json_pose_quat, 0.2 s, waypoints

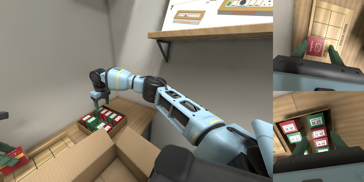R 681 -296 115, 10 1 -99, 17 -99 1, 70. L 656 86 108, 3 -30 -95, -99 -12 0, 62. Base. Camera 184 -69 466, 59 -68 -44, -75 -66 0
{"right": {"position": [0.681, -0.296, 0.115], "rotation": [0.000, -0.995, -0.085, -0.051], "gripper": 0.070}, "left": {"position": [0.656, 0.086, 0.108], "rotation": [0.102, 0.739, -0.656, 0.113], "gripper": 0.062}, "base": [0.000, 0.000, 0.000]}

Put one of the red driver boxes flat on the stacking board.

{"right": {"position": [0.680, -0.296, 0.114], "rotation": [0.001, -0.995, -0.086, -0.051]}, "left": {"position": [0.656, 0.086, 0.107], "rotation": [0.102, 0.738, -0.657, 0.113], "gripper": 0.054}}
